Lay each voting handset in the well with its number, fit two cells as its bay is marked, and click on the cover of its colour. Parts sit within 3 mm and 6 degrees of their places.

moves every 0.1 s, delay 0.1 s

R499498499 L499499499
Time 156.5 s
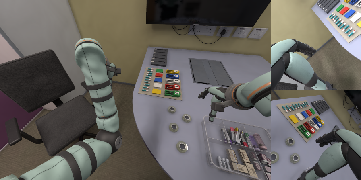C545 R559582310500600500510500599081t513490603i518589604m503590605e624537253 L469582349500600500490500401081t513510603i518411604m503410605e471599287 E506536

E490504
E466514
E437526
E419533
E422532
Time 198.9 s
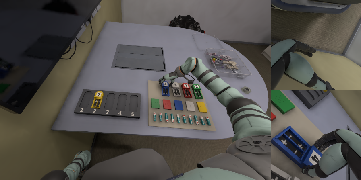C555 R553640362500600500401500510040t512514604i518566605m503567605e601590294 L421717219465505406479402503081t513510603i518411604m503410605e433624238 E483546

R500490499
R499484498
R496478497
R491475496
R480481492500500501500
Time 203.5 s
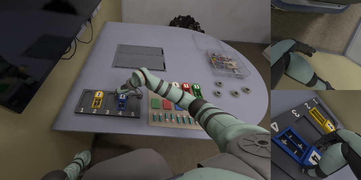C555 R484638335501600499400501507041t513513604i518566605m503567605e570604301 L421717219465505406479402503081t513510603i518411604m503410605e434624238 E483546

Rt500499500i500502500m500502500
Rt500499500i500502500m500502500
Rt500498500i500502500m500503500
Rt500492500i500506500m500508500
Rt500494500i500504500m500508500
Rt500497500i500502500m500507500
Rm501505500
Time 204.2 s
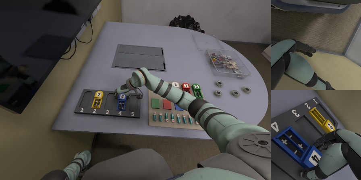C555 R484638335501600499400501507055t513506605i518573605m503575605e570604301 L421717219465505406479402503081t513510603i518411604m503410605e434624238 E483546

Rm501503500
Rm500501500
hold
Rm500499500
Rm500498500
hold
Rm500497500
hold
R500496499m500498500
R501491499
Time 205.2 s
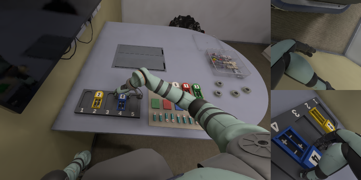C555 R484638335501600499400501507056t513506605i518573605m504576605e570604301 L421717219465505406479402503081t513510603i518411604m503410605e434624238 E483546

R504485501m500499500
R510480502m500498500
R521483505500499500500m500498500
R533490509
R542496512500499500500
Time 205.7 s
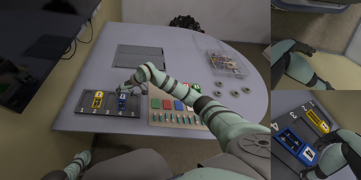C555 R491631337501600500400501507055t513506605i518573605m504573605e575601303 L421717219465505406479402503081t513510603i518411604m503410605e434624238 E483546

R547499514500499500500
R549499514500499500500
R549499514500498500500
R549499514
R549499514500499500500
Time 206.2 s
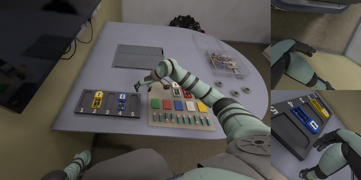C555 R517631344500600500400500504055t513506605i518573605m504573605e592595298 L421717219465505406479402503081t513510603i518411604m503410605e434624238 E483546

R549498514500499500500
R549498514500499499500
R548499514501498499500e514489494
R548498514
R548498514500499500500
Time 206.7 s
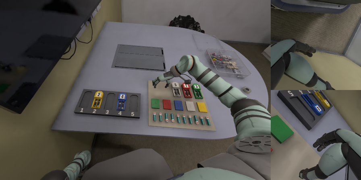C555 R544631353500600500400500501055t513506605i518573605m504573605e603588293 L421717219465505406479402503081t513510603i518411604m503410605e433624238 E483546

R548498514
R544501513500499499500
R537504510
R526506507501499499500
R513509503
